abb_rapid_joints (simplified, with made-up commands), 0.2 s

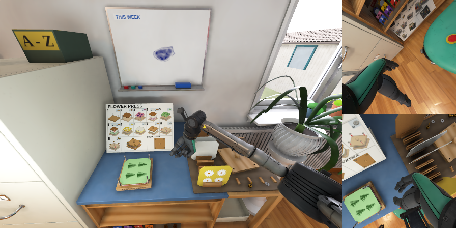R joints 60 29 -57 86 -117 88 -69, 528 -47 941, -17 69 -70, 42 -59 -69, 17, tips 15 31 125, 24 63 125, 7 63 126, -10 40 66, -22 39 59. L joints -15 39 -54 57 -44 -21 100, 50 374 457, -34 19 -92, -94 -2 34, 96, tips 15 12 123, 21 -106 124, 4 -106 125, -13 -107 122, -28 -104 102. Torso joints 311. Base. Head -3 26. Camera 119 -5 1392, 87 -5 -50, -6 -100 0
T_ROB_R: MoveAbsJ [60.0,29.0,-57.4,86.3,-117.4,88.4,-69.4], v10, fine, tool0;
T_ROB_R: g_MoveTo 17.4;
T_ROB_R: Set_thumb [14.8,30.8,124.6];
T_ROB_R: Set_index [24.0,63.1,125.1];
T_ROB_R: Set_middle [6.8,63.1,125.9];
T_ROB_R: Set_ring [-9.7,40.2,65.8];
T_ROB_R: Set_little [-21.5,39.3,59.5];
T_ROB_L: MoveAbsJ [-15.3,39.0,-53.8,57.4,-43.5,-20.9,99.7], v10, fine, tool0;
T_ROB_L: g_MoveTo 96.0;
T_ROB_L: Set_thumb [15.0,12.0,123.1];
T_ROB_L: Set_index [21.1,-105.7,124.2];
T_ROB_L: Set_middle [4.0,-106.2,125.3];
T_ROB_L: Set_ring [-12.5,-106.9,121.5];
T_ROB_L: Set_little [-28.2,-104.4,102.2];
Set_torso [311.0];
Set_base [0.0,0.0,0.0];
Set_head [-3.4,26.3];

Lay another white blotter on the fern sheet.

T_ROB_R: MoveAbsJ [61.9,32.4,-58.9,91.2,-119.7,89.3,-74.5], v150, fine, tool0;
T_ROB_R: g_MoveTo 17.7;
T_ROB_R: Set_thumb [14.8,30.0,124.5];
T_ROB_R: Set_index [24.0,63.2,125.0];
T_ROB_R: Set_middle [6.8,63.2,125.9];
T_ROB_R: Set_ring [-9.7,40.2,65.9];
T_ROB_R: Set_little [-21.5,38.8,59.7];
Set_base [0.1,0.2,0.0];
